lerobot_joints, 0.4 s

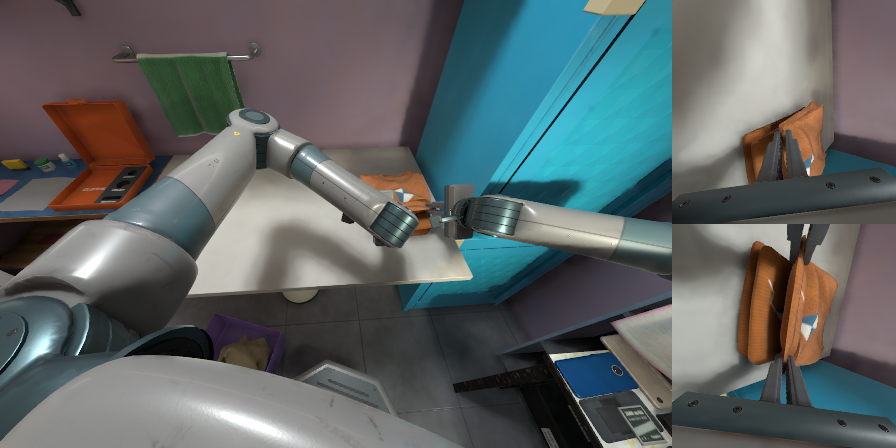R joints 82 42 -99 121 -149 61 -16, 669 -106 73, 68 28 -68, 62 27 74, 8. L joints 85 16 -105 123 37 -106 38, 601 53 73, 72 20 -67, 61 27 74, 7. Torso joints 628. Base. Head 18 50. Camera 129 23 569, 61 20 -77, 31 -95 0
{"right_j1.pos": 81.9, "right_j2.pos": 41.6, "right_j3.pos": -98.9, "right_j4.pos": 121.4, "right_j5.pos": -148.9, "right_j6.pos": 61.4, "right_j7.pos": -15.8, "right_grip.pos": 6, "left_j1.pos": 85.4, "left_j2.pos": 15.6, "left_j3.pos": -105.3, "left_j4.pos": 122.9, "left_j5.pos": 36.9, "left_j6.pos": -106.5, "left_j7.pos": 38.1, "left_grip.pos": 6, "t1.pos": 628.2, "forward.pos": 0.0, "left.pos": 0.0, "turn_left.pos": 0.0, "pan.pos": 17.9, "tilt.pos": 50.1}

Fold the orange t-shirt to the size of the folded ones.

{"right_j1.pos": 81.5, "right_j2.pos": 41.8, "right_j3.pos": -99.0, "right_j4.pos": 121.7, "right_j5.pos": -150.0, "right_j6.pos": 61.6, "right_j7.pos": -15.4, "right_grip.pos": 5, "left_j1.pos": 85.7, "left_j2.pos": 15.1, "left_j3.pos": -106.0, "left_j4.pos": 122.8, "left_j5.pos": 37.4, "left_j6.pos": -106.7, "left_j7.pos": 38.9, "left_grip.pos": 4, "t1.pos": 628.8, "forward.pos": 0.0, "left.pos": 0.0, "turn_left.pos": 0.0, "pan.pos": 17.9, "tilt.pos": 50.1}
